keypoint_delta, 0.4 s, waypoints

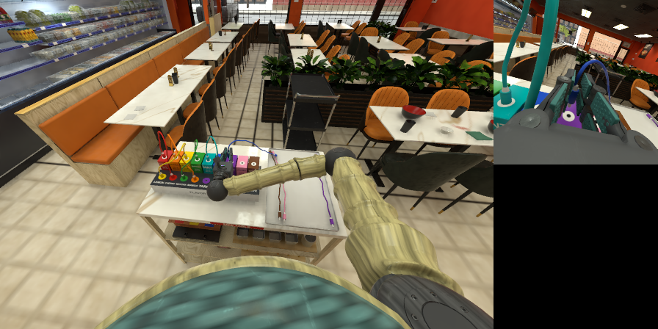R -92 578 636, 11 3 99, 99 0 -11, 14. Base. Head -11 46. Camera 1687, 0 72 70, 100 0 0

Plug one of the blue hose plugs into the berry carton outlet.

R447515508514494499487494502 B500500500
